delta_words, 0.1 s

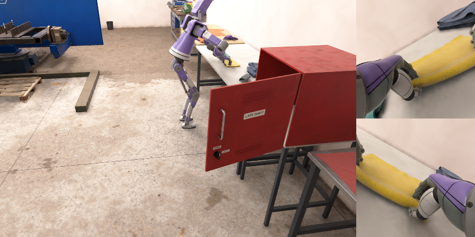R 570 921 2882, 25 95 18, 95 -27 14, 27, tips 16 30 122, 21 69 124, 4 74 124, -13 73 122. L 545 919 3083, 29 95 -10, -95 28 -13, 20, tips 16 -34 121, 21 -67 124, 4 -73 124, -13 -73 122. Base. Camera 1742, 0 50 87, 100 0 0

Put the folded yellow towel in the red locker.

R right 3 away 1 tipaway 1 tipright 2 close 20t500513497i500491498m500494500r500495500 L right 3 away 1 tipright 2 close 8t500498500i500504500m500505499r500507500
